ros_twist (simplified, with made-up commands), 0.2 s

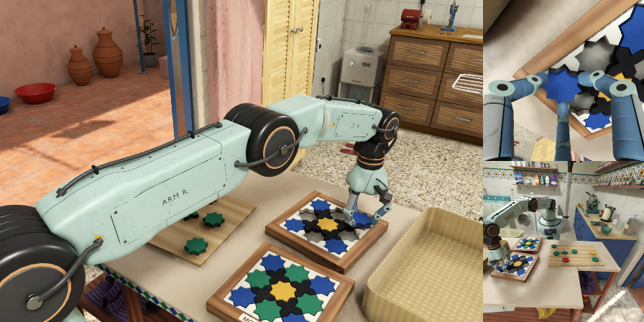R 622 -310 48, 1 0 -100, -9 100 0, 45, tips 0 -31 147, 26 15 146, -27 14 146. Base. Camera -229 -378 641, 80 37 -48, 42 -91 0

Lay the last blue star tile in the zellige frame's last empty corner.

twist: {linear: {x: 0.000, y: -0.001, z: -0.008}, angular: {x: 0.00, y: 0.00, z: 0.00}}
gripper: {position: 0.030}
thumb: {thumb_x: 0.000, thumb_y: 0.000, thumb_z: 0.000}
index: {index_x: 0.000, index_y: 0.000, index_z: 0.000}
middle: {middle_x: 0.000, middle_y: 0.000, middle_z: 0.000}
cmd_vel: {linear: {x: 0.000, y: 0.000}, angular: {z: 0.00}}
